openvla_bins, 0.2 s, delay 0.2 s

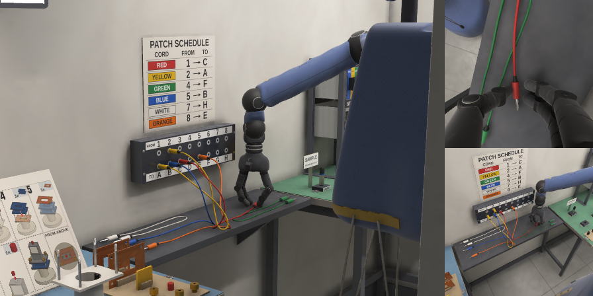R 112 188 2493, 0 98 18, -93 -6 36, 20, tips 0 -23 177, 15 20 178, -15 19 178. Base. Camera 1481, 0 -98 -18

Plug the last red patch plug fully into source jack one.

128 128 128 128 128 128 22 128 128 128 128 126 128 128 126 128 128 128 128
